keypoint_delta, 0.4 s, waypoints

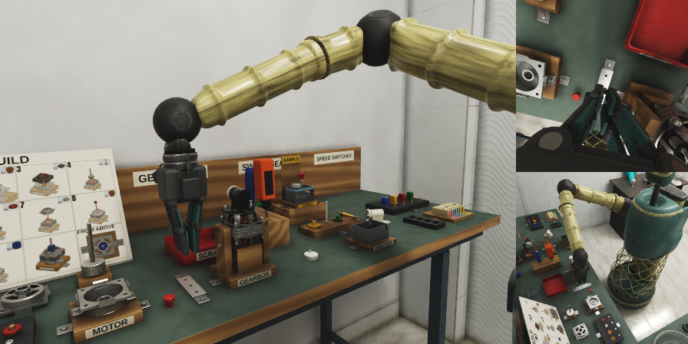R -145 220 606, 1 100 -1, 84 -1 54, 8. Base. Camera 315, 0 14 99, 100 3 0

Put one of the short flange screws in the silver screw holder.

R502555501504500505491501497 B500500500
